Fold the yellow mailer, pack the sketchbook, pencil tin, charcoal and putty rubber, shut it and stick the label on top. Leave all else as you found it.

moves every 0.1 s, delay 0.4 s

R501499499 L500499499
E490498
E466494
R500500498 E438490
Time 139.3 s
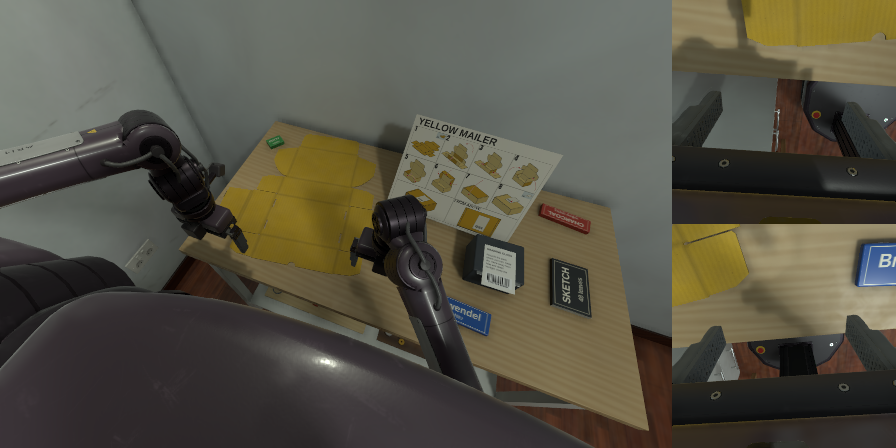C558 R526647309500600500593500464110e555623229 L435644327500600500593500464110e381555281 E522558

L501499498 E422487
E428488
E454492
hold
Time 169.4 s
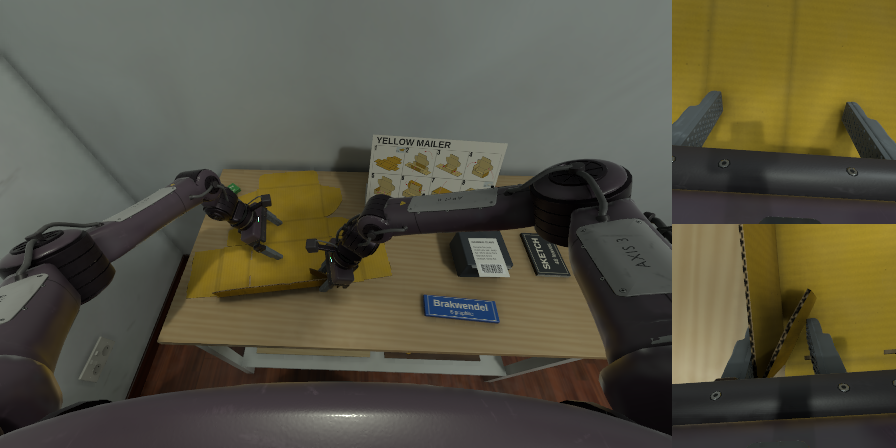C554 R492673326459591495487500599040e579568306 L459678361551586507514500401110e409585290 E500554

R509485514499512500500
R505493516499516499500
R503498518499518499500
R502500518499518499500
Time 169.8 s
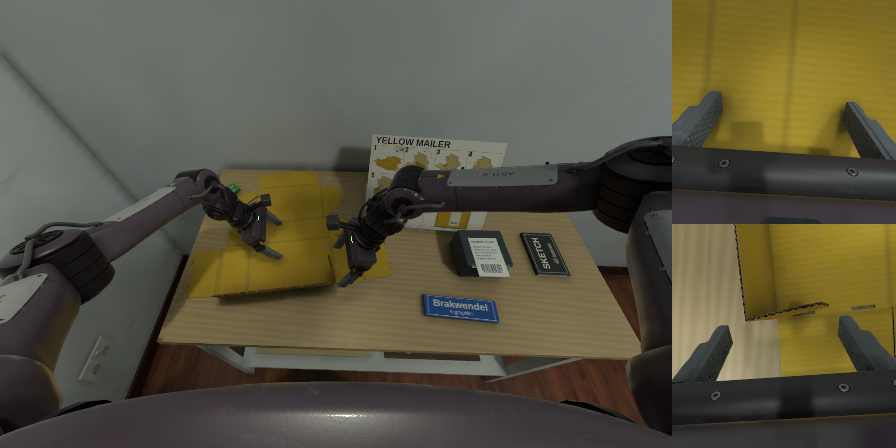C554 R504656331458591496490500600100e591557304 L458677361550586507514500401110e409585290 E500554

R501500517499517500500
R501499517499517500500
R502499518499518499500
R502500517499518499500
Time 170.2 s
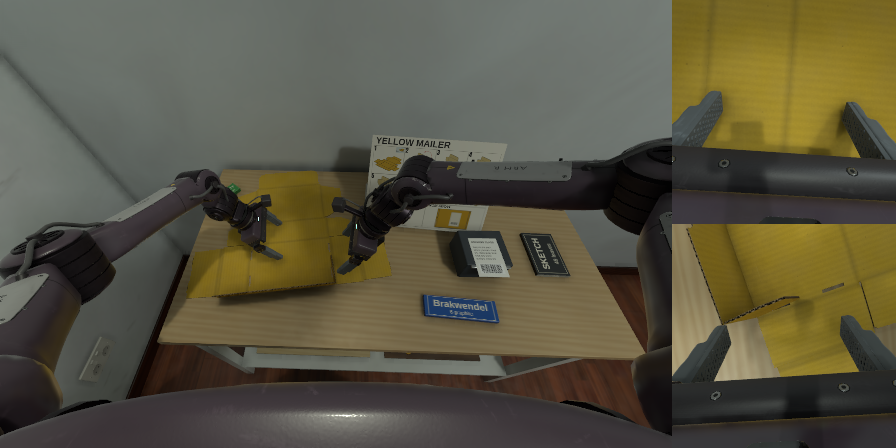C554 R506653338459591505516501599100e594556302 L459678361550586507514500401110e409585290 E500554

R502499517499518500500e492501504
R502499517499518500500
R502500517499518499500
R502501516499517499500
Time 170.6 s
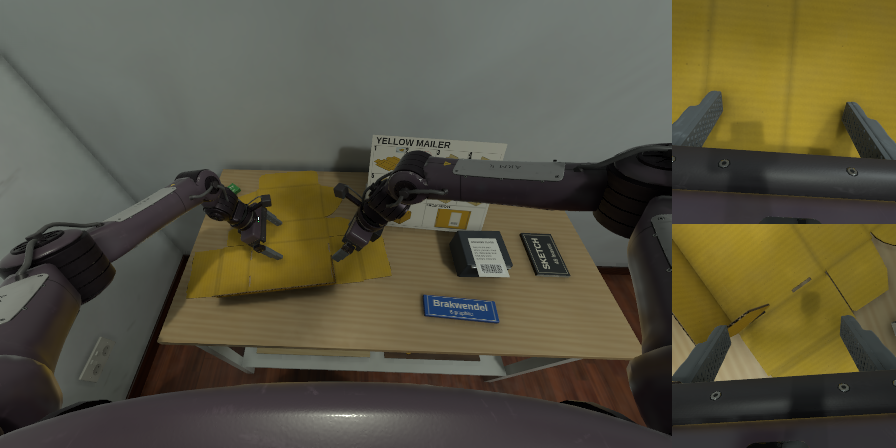C554 R507653346463592514542503591100e592559303 L459678361550586507514500401110e409585290 E500554

R500503517499517500500
R498507518499518499500
R496509518499518499500
R495511518499518500500
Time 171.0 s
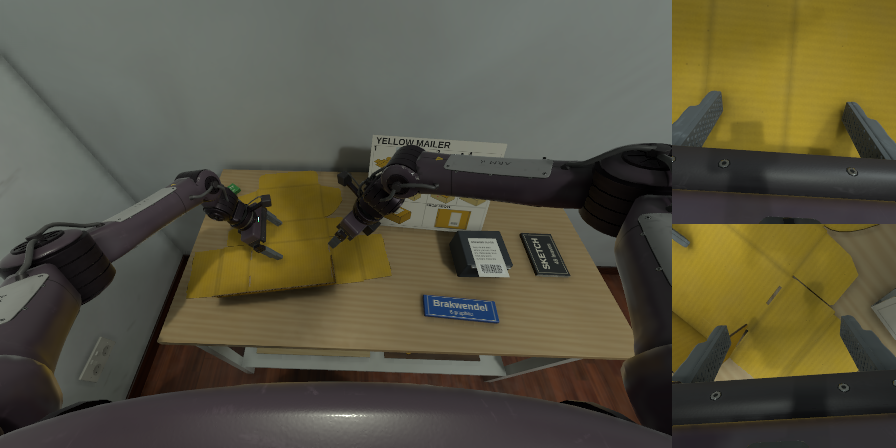C554 R507653354469592522566504575100e589560304 L459678361550586507514500401110e409585290 E500554

R495513518500518499500
R494513517500518499500
R494512517499518500500e470509505
R495513517499517500500
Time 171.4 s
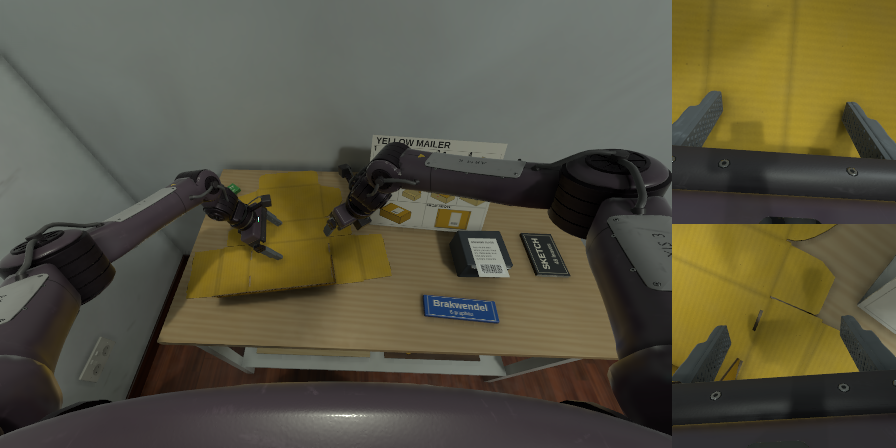C554 R506656362477593528584505554100e583563306 L459678360550586507514500401110e409585290 E500554

R496516516500515499500
R497523512500513499500
R498525508500508500500
R500522503500503500500
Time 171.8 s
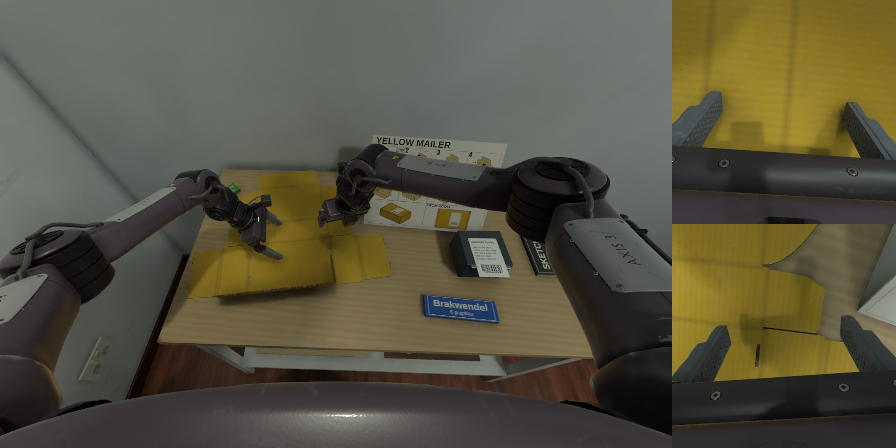C554 R503662370486594532596505529100e572568308 L459678360550586507514500401110e409585290 E500554

R501515500
R501506499
hold
hold
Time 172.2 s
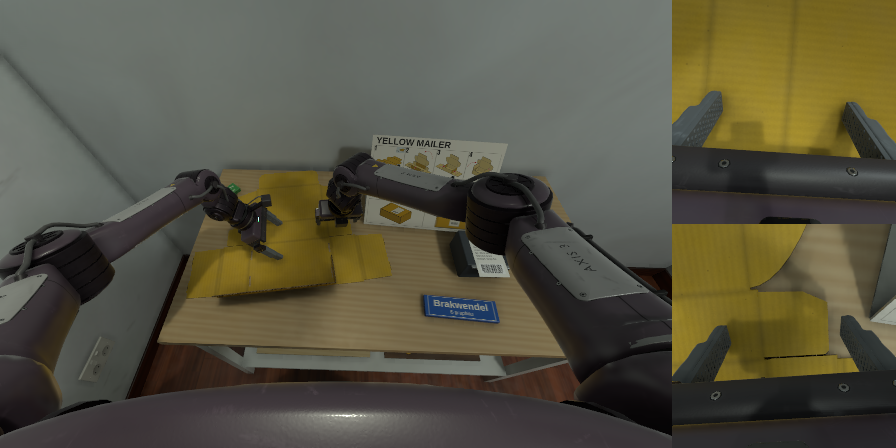C554 R502671375492594533599504513100e559574307 L459678360551586507514500401110e409585290 E500554

R501500500
hold
hold
R500505499
R499510499
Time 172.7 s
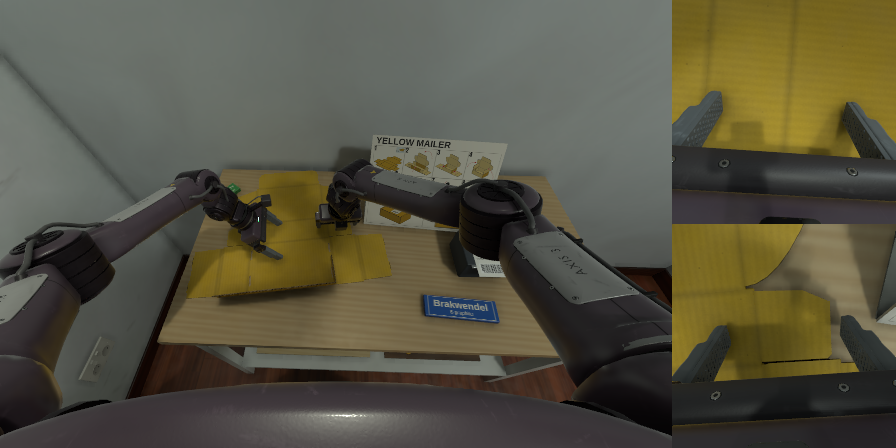C554 R502675375492594534599504513100e557577306 L459678360551586507514500401110e409585290 E500554

R498509499
R498505499
R497504499
R495503498
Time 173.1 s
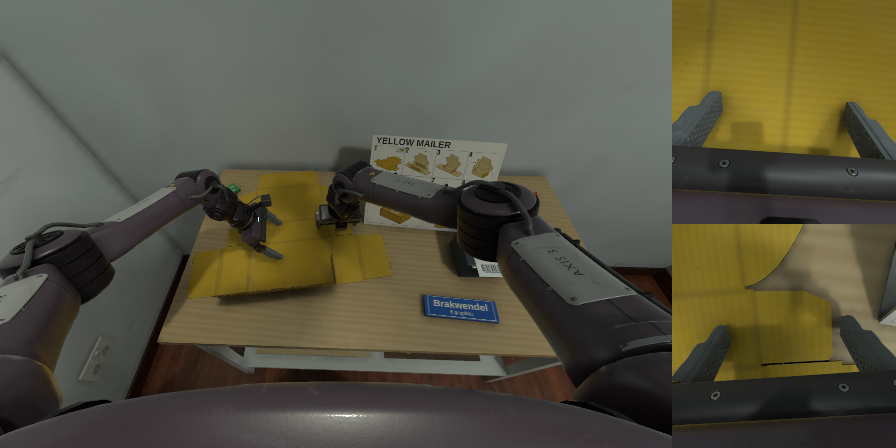C554 R501677375492594533599504513100e557577306 L459678360551586507514500401110e409585290 E500554

R492503498
R491502498
R493500498
R493497498
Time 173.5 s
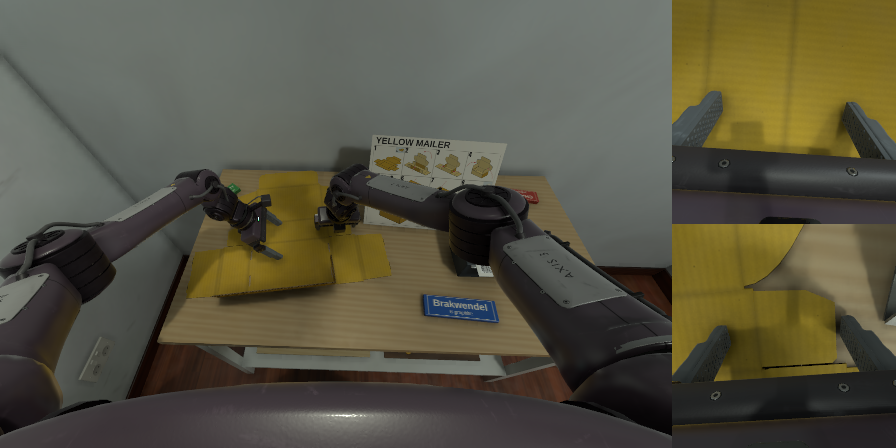C554 R501678375493594534599503513100e554579306 L458678361550586507514500401110e409585290 E500554

R493493498
R492488498
R490483497e502490503
R487479497500499504500e503488505
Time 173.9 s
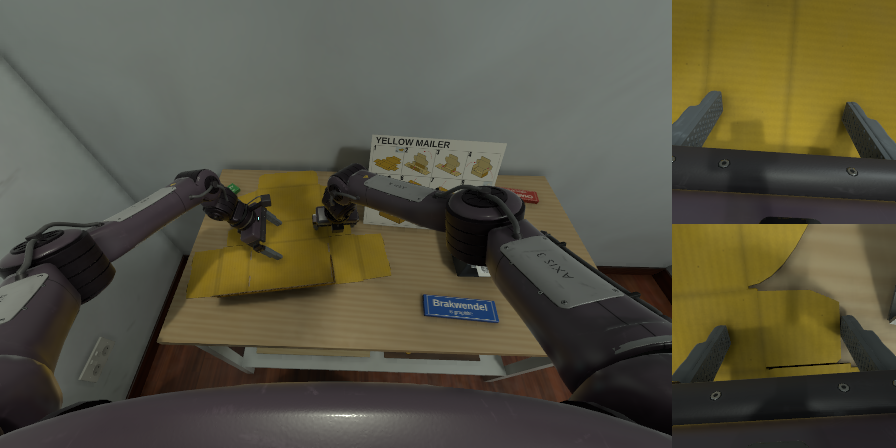C554 R499678375493594534599503512101e553579305 L458678361550586507514500401110e409585290 E500554

R483477496499499508500
R480477496498499512500
R476478495498499516500 L502512494
R473480495498499518468
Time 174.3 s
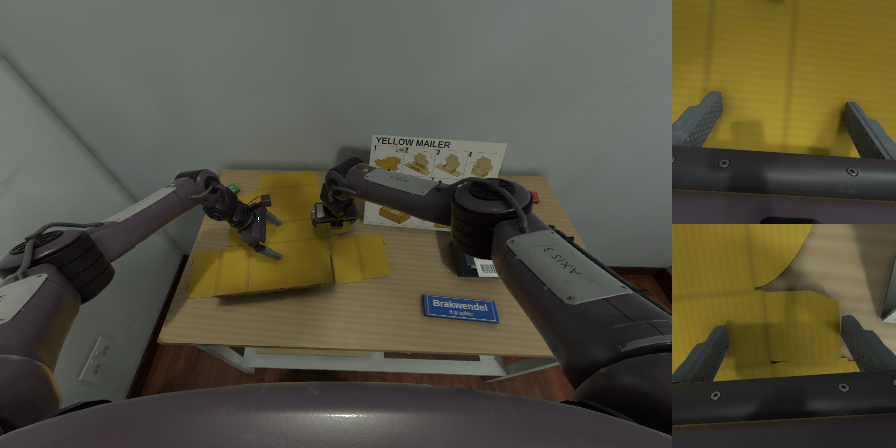C554 R499674375494594534599502512102e554576306 L458678360550586507514500401110e408585290 E500554

R474488495497499519500
R479497496497499518460
R484505498499500515460
R486509499500500510460
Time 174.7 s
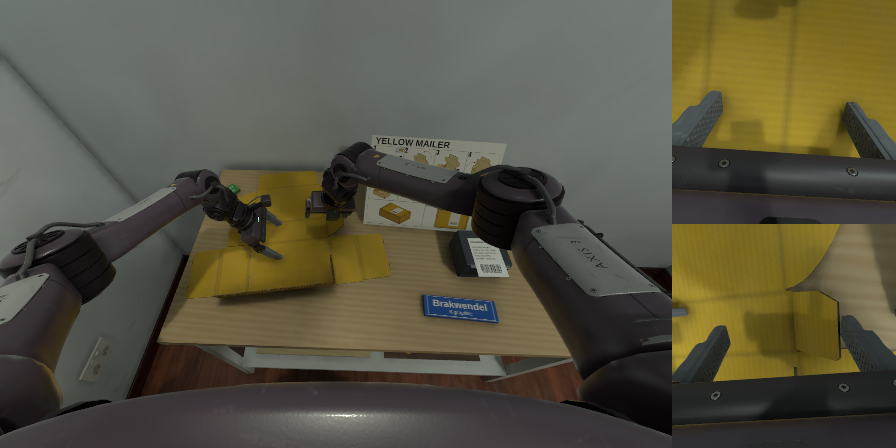C554 R492662374479592532598518512101e561572308 L458678361550586507514500401110e409585290 E500554

R486517497499499505460
R486521497500500502469
R490523498500500501500
R495522499
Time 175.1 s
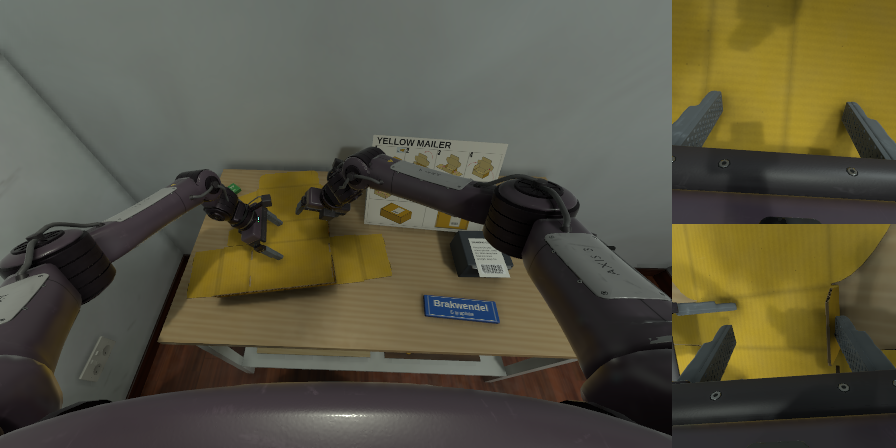C554 R485661373459587529591539512083e567576306 L459678360551586507514500401110e409585290 E500554

R498516499
R501511499
hold
R502503500
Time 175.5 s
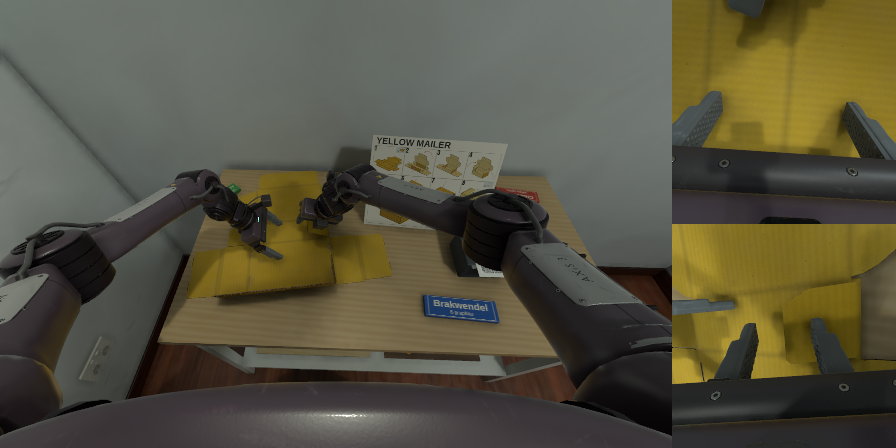C554 R480669372457586529590541512048e561581304 L459678361551586507514500401110e409585290 E500554

hold
hold
R507492500e508493503
R513482501e517488505 L502509494500501502460
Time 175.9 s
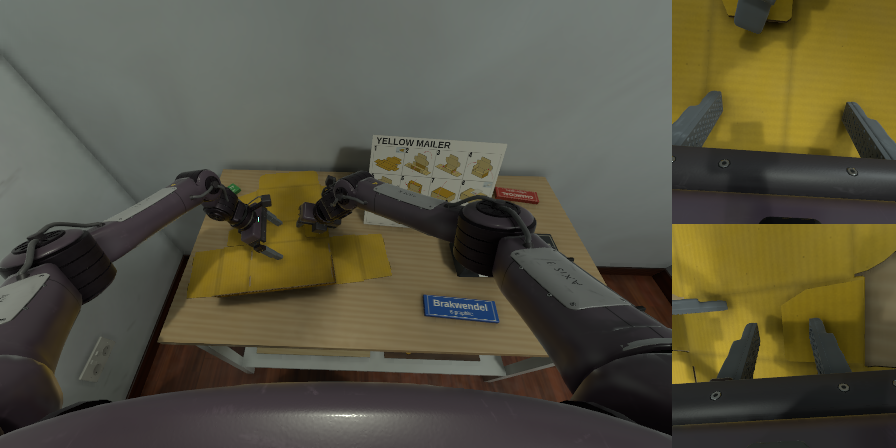C554 R478674372456585529590542512045e558583304 L459678361551586507514500401110e409585290 E500554

R518479503501500498500 L502492495500501502460
R522484502501500494505 L501472496500501501460
R525489501501500489500 L495460496
R524490500502500486535 L488462488500500501500
R511482495502500487500 L480472480500500502460
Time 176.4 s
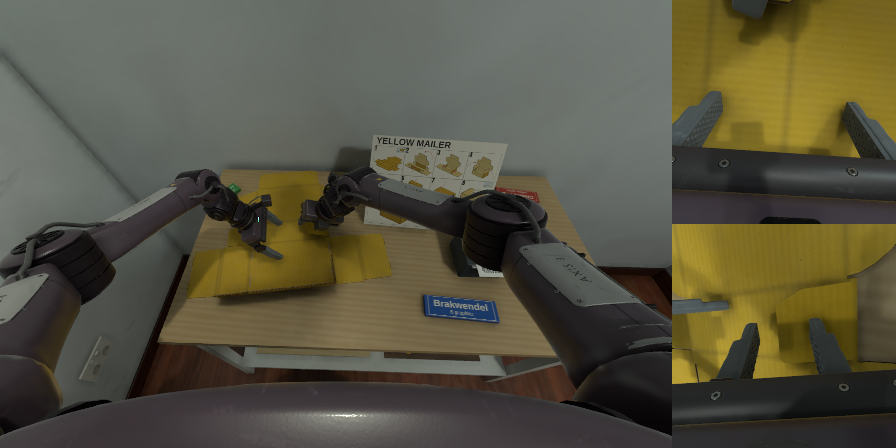C554 R480671372457585529590542512045e562581305 L459678361551586507514500401110e409585290 E500554

R494473490501500489500 L474481473500500502463e473487481
R483477482501500490500 L470487469499500502500
R479488472501500490500e473490504 L468489468499500503500
R478498466501500491500 L469489466499500503500
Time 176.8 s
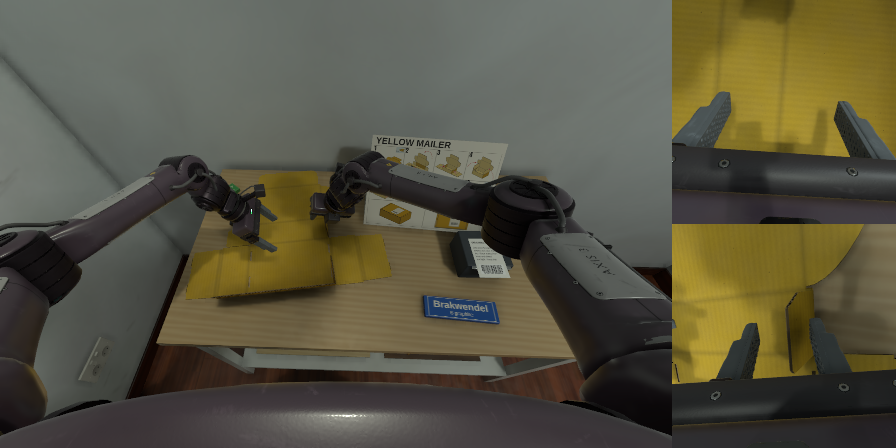C555 R491665373470590531595527513045e566575305 L456664357549587507513500401087e400580284 E500554

R479504465501500492500 L473490465499500503500
R482513468501500493500 L481492463
R487521476501500494500 L490495460500500501500
R493532487 L500498456
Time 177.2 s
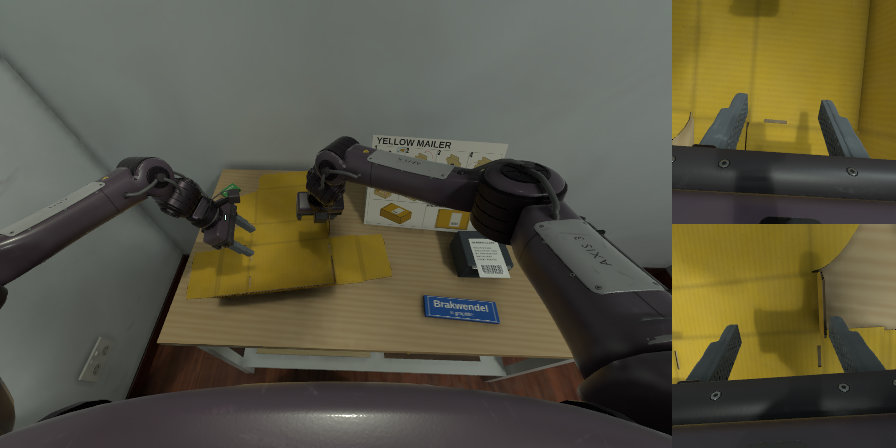C554 R487656367483593532598513513080e559569308 L445658346546589506513500401064e387574273 E500554

R498538494 L507500454
R501531497 L510501454
R501518499e491506496 L510501454
R501510499 L508504456
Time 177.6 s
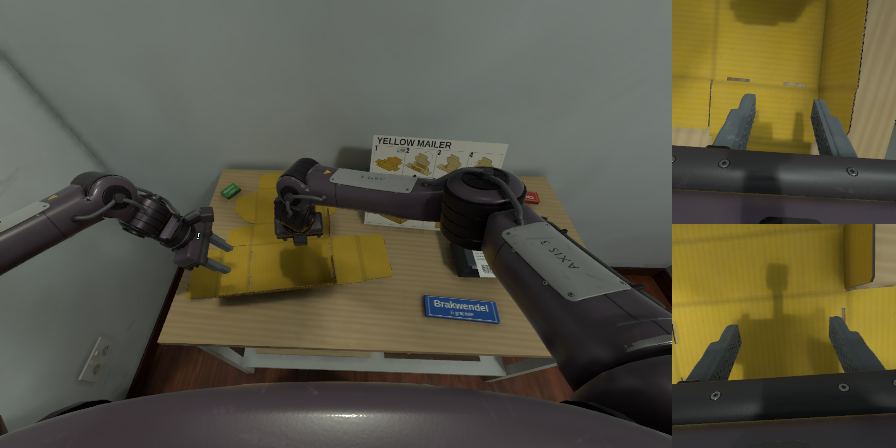C554 R478662352495594534599500513080e549573306 L435654328542591506514500401050e378568258 E500554

R501506499 L505510461
R501506499 L501521472
R501505499 L499531486
R501504500 L497538499
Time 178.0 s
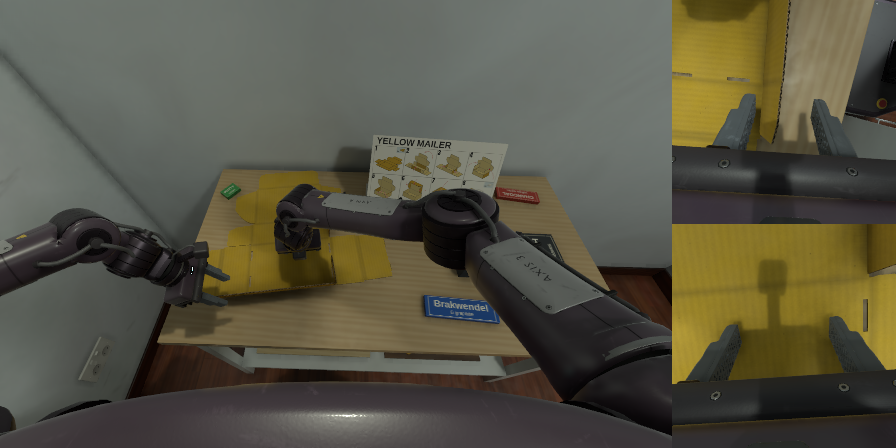C554 R477674351496594534599499513080e544578303 L437654310542591506514500401050e373560246 E500554

R501504500 L495539509
R502508500 L494526519
R502512500 L493510527e506513517
L492502529
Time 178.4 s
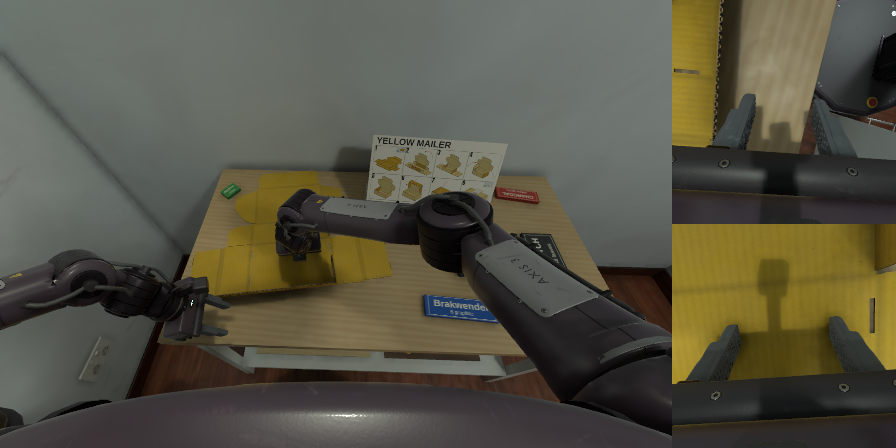C554 R477678351496594534599500513080e543580303 L439663296542591506514500401050e373558242 E500554

L492501527
L497500525
R502512499 L504499526
L511499524
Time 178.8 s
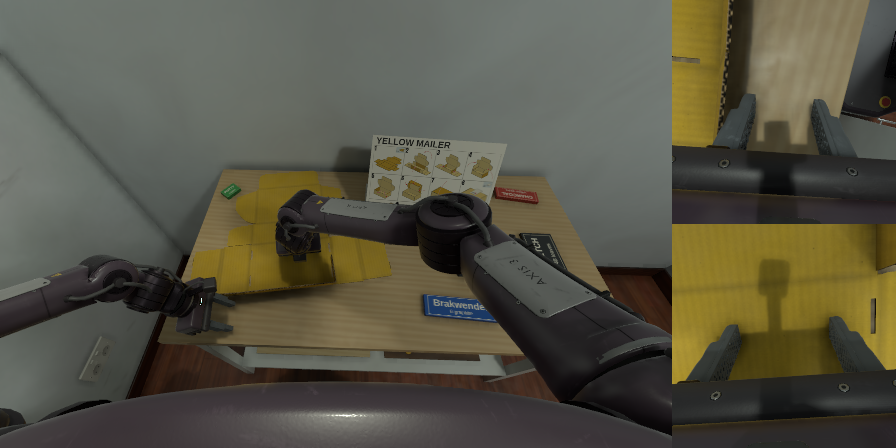C554 R476678352496594535599500513080e543580304 L436675303542590506513500401050e375567249 E500554

L516499521
L521499515
L524499509
L526500500
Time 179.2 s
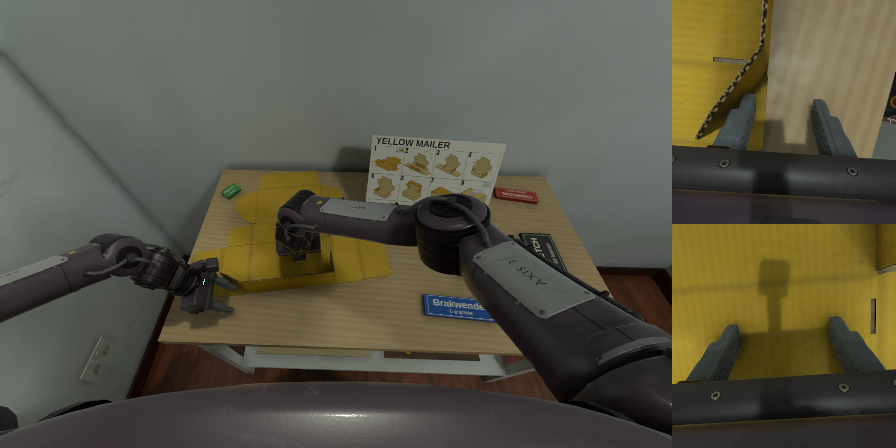C554 R476678353496594535599500513080e542580304 L434675316542590505513500401050e377572256 E500554

L525500495500500500480
L521499497
L513500500500500500460
L507500501500501500490
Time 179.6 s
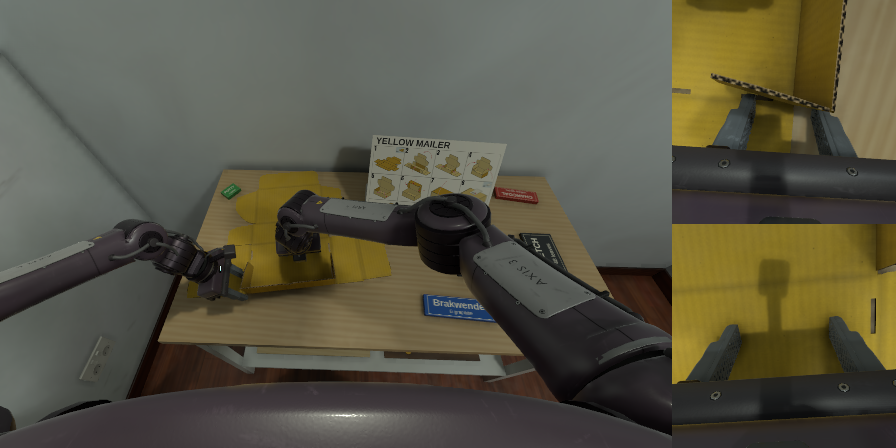C554 R476678352496594535599500513080e542580304 L443675322542591506514500401050e381576262 E500554

L504500501500500500468
hold
hold
hold
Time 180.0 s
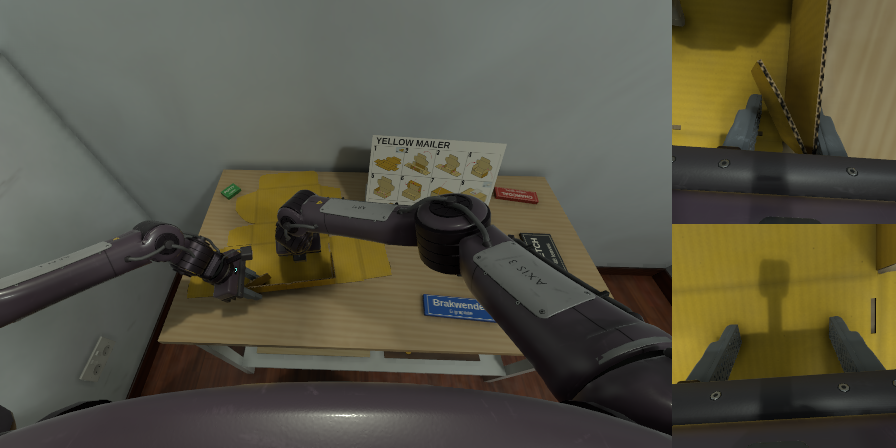C554 R476678352495594535599500513080e542580304 L451675321542591506514500401032e383579264 E500554

hold
L500500500
L500500499499501500500
hold
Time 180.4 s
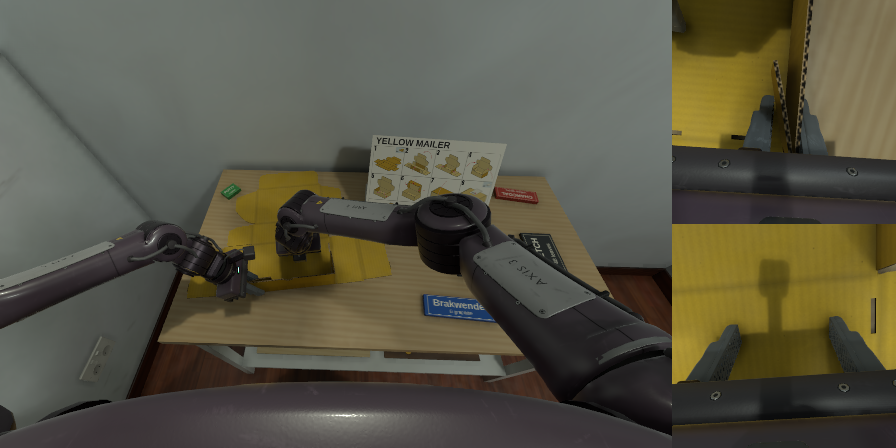C554 R476678352495594535599500513080e542580304 L452675322542591506514501401017e383579264 E500554

hold
hold
hold
L500500499499501500517
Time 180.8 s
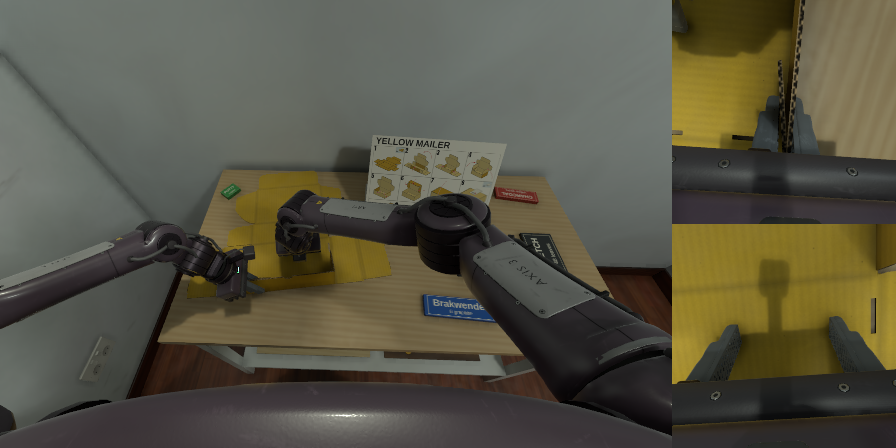C554 R476678352495594535599500513080e542580304 L452675322542591507514501401008e383579264 E500554

R502511499 L498497498499501500540
L487483497500501500540
R502510499 L474466497500501500540
R500499499 L505505500500500500540
L520524500499500500540
L512510500499500500540
L501498500501500500540
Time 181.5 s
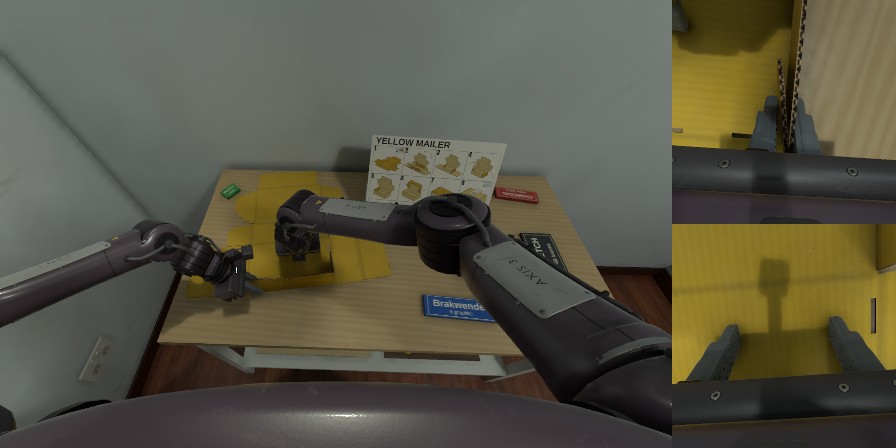C554 R476678351496594534599500513080e542580303 L450673320542591506514500401018e381577261 E500554

L501500497501501500540
L501500498500500500528
hold
hold
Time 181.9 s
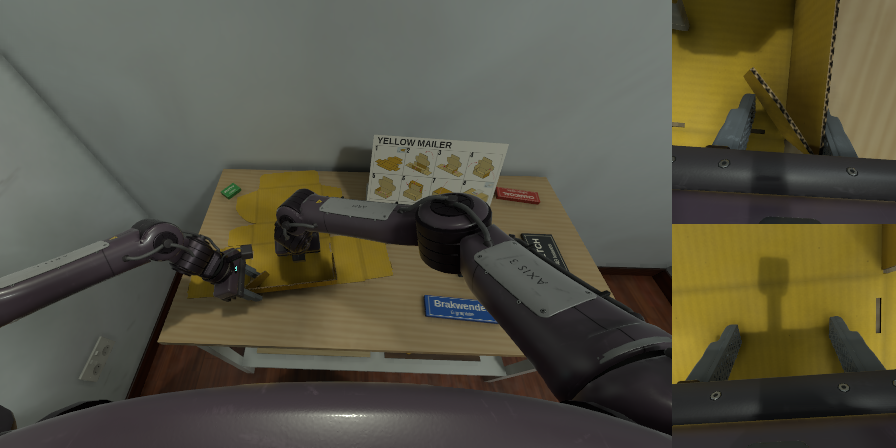C554 R476678351496594534599500513080e543580302 L451674320542591506515500401058e383578261 E500554

hold
R501501499
R501502499
R501504499
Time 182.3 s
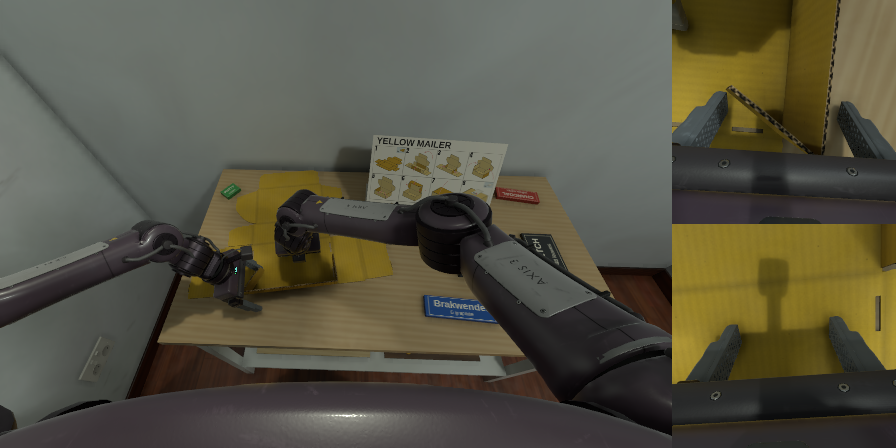C554 R476678351496594534599500513080e543580303 L451674320542591506514500401100e383578262 E500554

R502506499
R502508499
R502510499
R502511499
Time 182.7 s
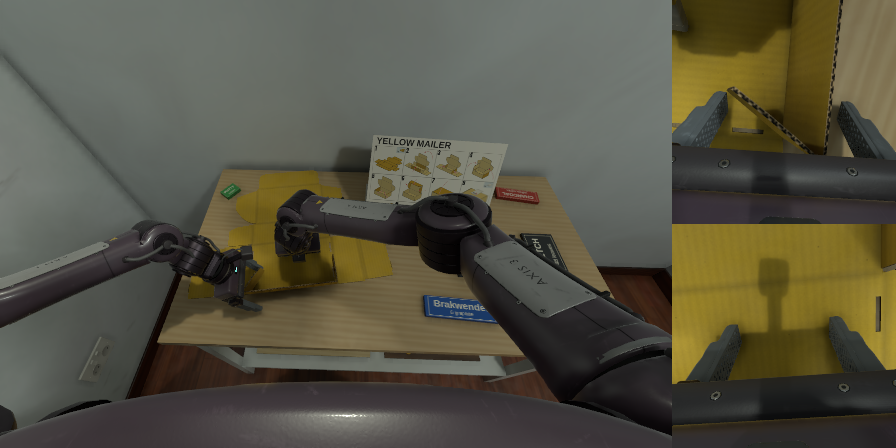C554 R476678351496594534599500513080e543580303 L451674320542591506514500401100e383578262 E500554

hold
hold
L494479499
L487458498500501500500
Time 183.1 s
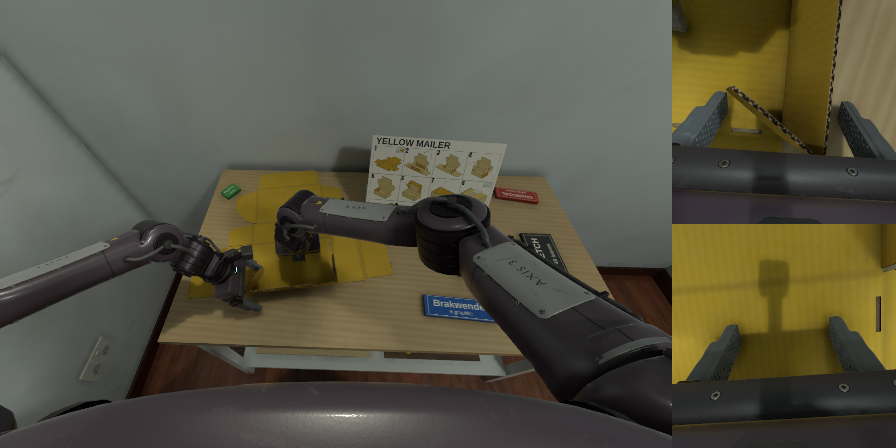C554 R476678352495594535599500513080e542580303 L451674321542591507514501401100e382578263 E500554

L482456499
L479464500
L477477505499497500500
L478488511499492500500
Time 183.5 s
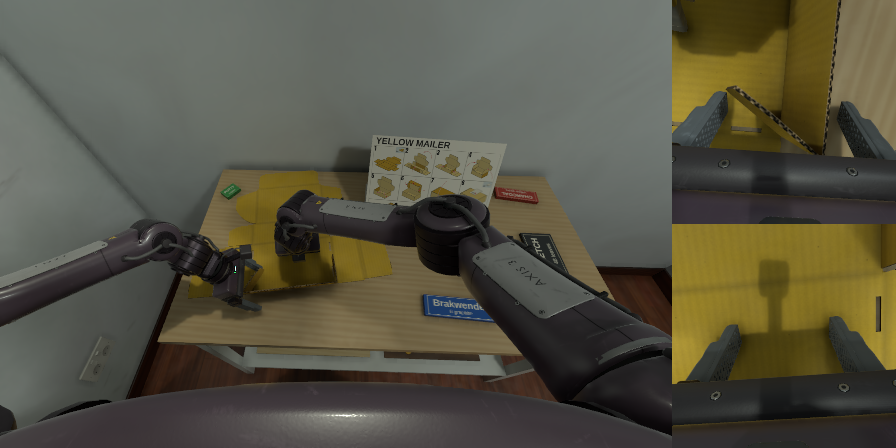C554 R476678352496594535599500513080e542580303 L450670321542590506514500401100e381576262 E500554

L484495514499487500500
L491498516499484500500
L494500517498482501500
L495499518498482501500
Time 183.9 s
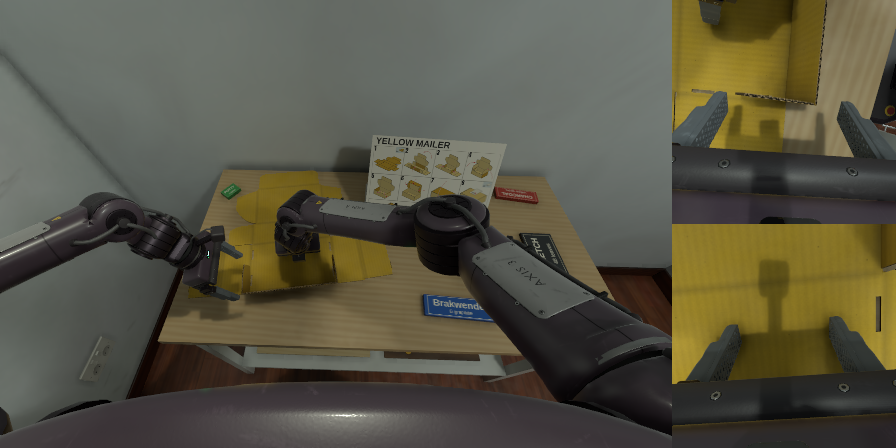C554 R476678353496594535599500513080e542581304 L441655322542591507516501401100e376568257 E500554

L495499517499482500500
L495499517499482500500
L495499517499482500500
L495499517499482500500
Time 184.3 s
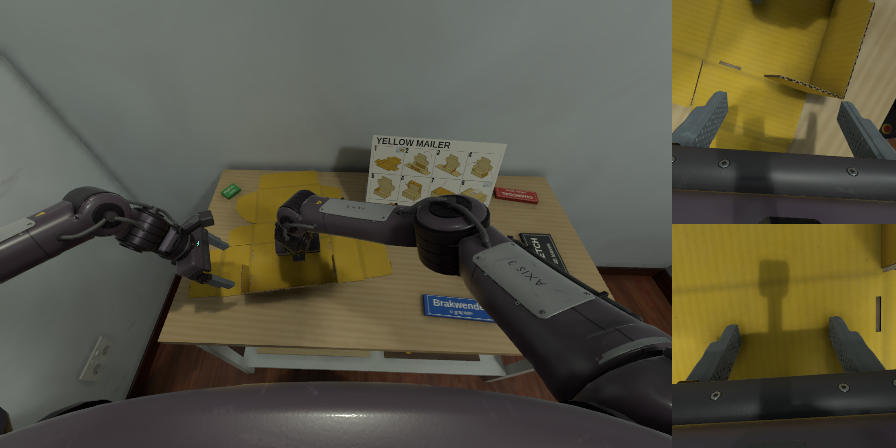C554 R476678352496594535599500513080e542580304 L435653328539591515538499408100e376567256 E500554

L494500517499482501500
L494500517499482501500e503502508
L495500517499482500500
L496501517499482500500
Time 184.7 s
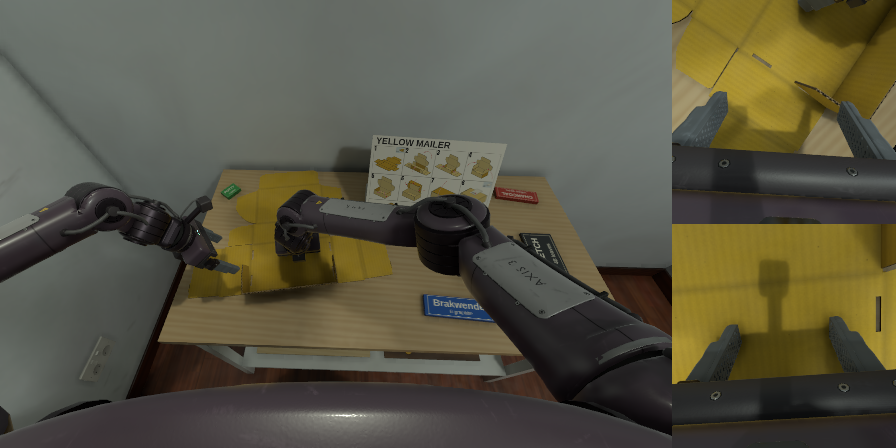C554 R476678352496594535599500513080e542580303 L433653336534591523562497422100e377568257 E500554

L498504517499482500500
L499508518498482501500
L501511519498482501500
L502512520499482500500
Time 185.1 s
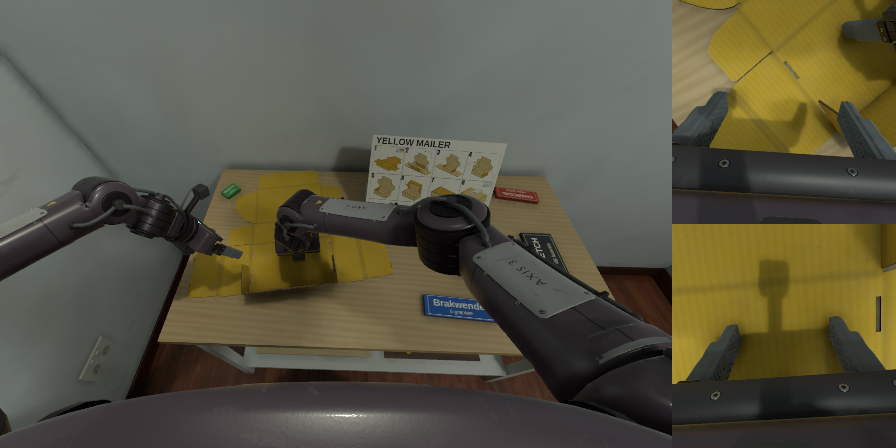C554 R476678352496594535599500513080e542580304 L430653343525592530582496443100e378569260 E500554

L502512520499482500500
L502512519499482501500
L502513519499482501500
L502515518499482500500
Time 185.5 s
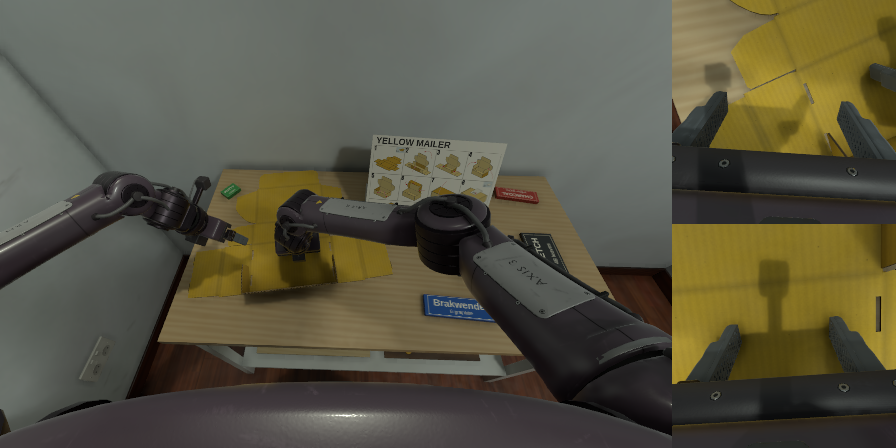C554 R476678352496594535599500513080e542580303 L429656351516593534595495468100e382574266 E500554

L502520516499485500500
L501525511500489501500
L501524506500494501500
L500520502
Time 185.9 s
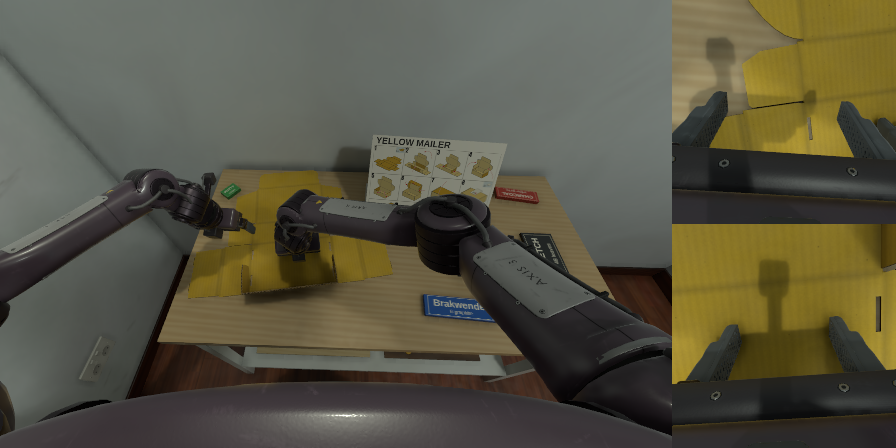C554 R476678352496594535599500513080e542580303 L429661359507593535600495492100e389580273 E500554

L500511500
hold
hold
hold
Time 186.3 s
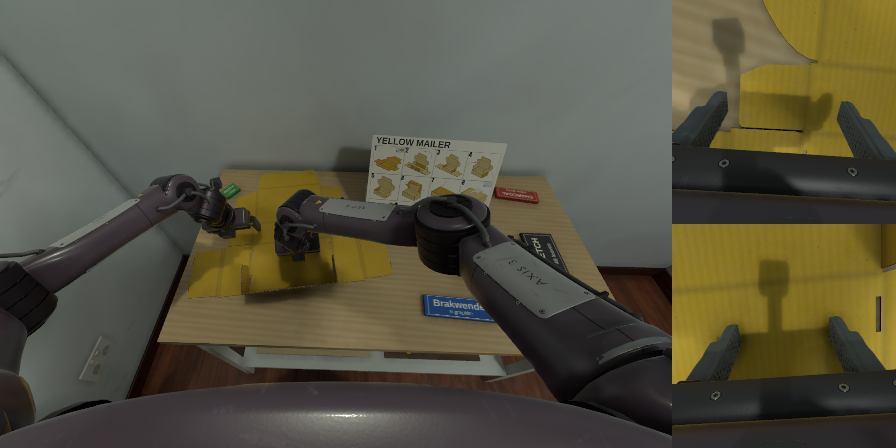C554 R476678352496594535599500513080e542580303 L430672365499594534599496514100e395586278 E500554

hold
hold
L500501501
hold
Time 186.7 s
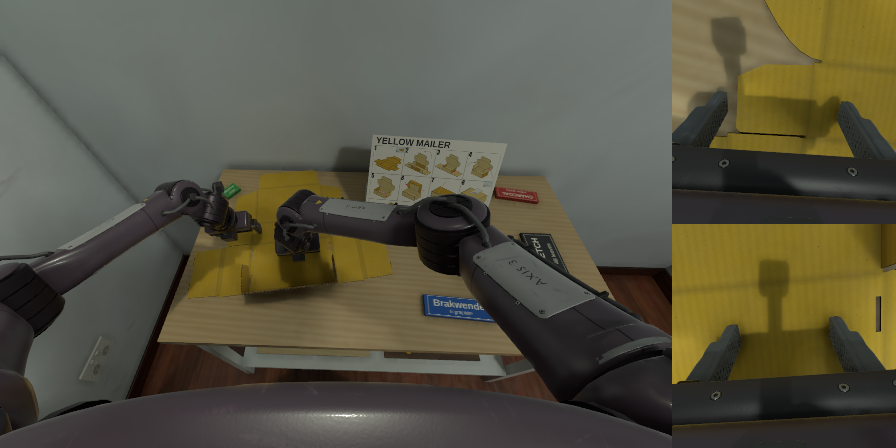C554 R476678352496594535599500513080e542580303 L430675365499594535599496513100e396587278 E500554

L501500501
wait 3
L500505501
L499510502
L500509501e503500503
